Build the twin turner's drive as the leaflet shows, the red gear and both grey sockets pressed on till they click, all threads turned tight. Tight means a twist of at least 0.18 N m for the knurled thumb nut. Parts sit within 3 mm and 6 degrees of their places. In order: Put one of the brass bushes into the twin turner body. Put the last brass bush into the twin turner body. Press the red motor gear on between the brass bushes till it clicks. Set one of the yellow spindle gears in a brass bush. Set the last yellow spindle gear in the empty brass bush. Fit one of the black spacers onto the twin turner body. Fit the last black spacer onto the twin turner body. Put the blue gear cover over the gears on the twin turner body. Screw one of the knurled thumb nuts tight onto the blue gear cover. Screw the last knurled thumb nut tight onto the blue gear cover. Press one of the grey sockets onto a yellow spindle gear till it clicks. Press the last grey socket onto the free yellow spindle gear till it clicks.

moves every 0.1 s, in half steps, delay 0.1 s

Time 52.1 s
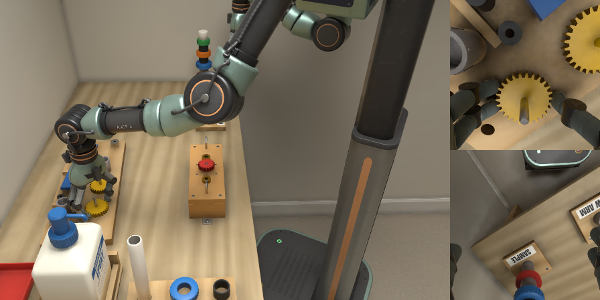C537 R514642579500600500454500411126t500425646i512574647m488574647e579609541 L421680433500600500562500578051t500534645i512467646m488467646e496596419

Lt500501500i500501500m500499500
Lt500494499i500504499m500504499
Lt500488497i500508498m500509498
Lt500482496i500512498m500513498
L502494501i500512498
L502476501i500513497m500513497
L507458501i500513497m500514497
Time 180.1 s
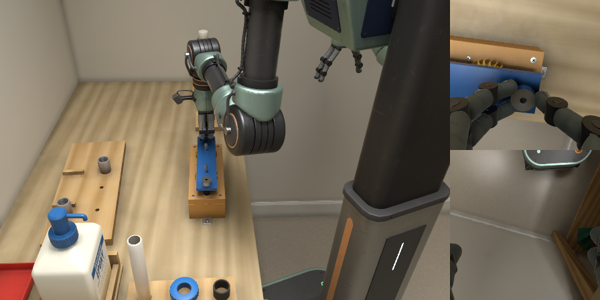C537 R592642545500600500407500463126t500425646i512574647m488574647e617609474 L488660484500600500489500599016t500517645i512484646m488483646e514607409

L503498497500570500500t500489496i500508497m500507498
L503498497500604500500
L503498497500618500500
L503498497500618500500
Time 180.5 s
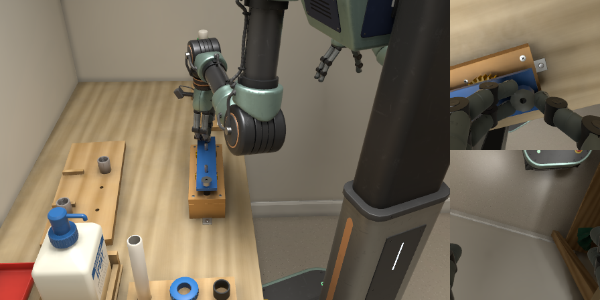C537 R592642545500600500407500463126t500425646i512574647m488574647e617609474 L488660484500600500548500588016t500517645i512485646m488484646e514607409

L503498497502620501500
L501498496502620501500
L501498496500622500500
L501498496500620500500
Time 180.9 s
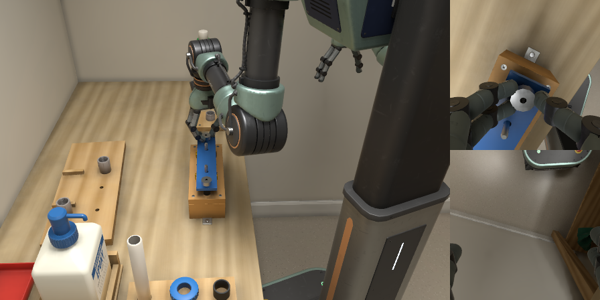C537 R592642545500600500407500463126t500425646i512574647m488574647e617609474 L488660484500600500597500524016t500517645i512485646m488484646e514607409

L500498494500622500500
L498498496500618500500
L498498496500618500500
L498498496500620500500
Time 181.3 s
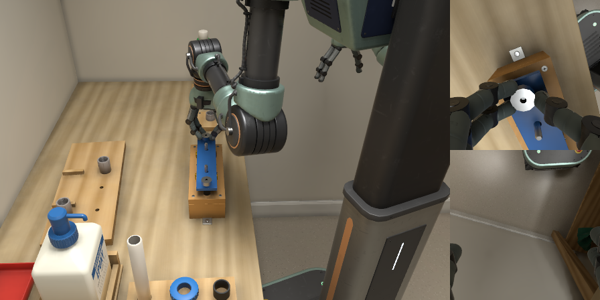C537 R592642545500600500407500463126t500425646i512574647m488574647e617609474 L488660483500600500588500453015t500517645i512485646m488484646e514607408

L498498496502622501500
L497498497502622501500
L497498497500622500500
L496498499500622500500
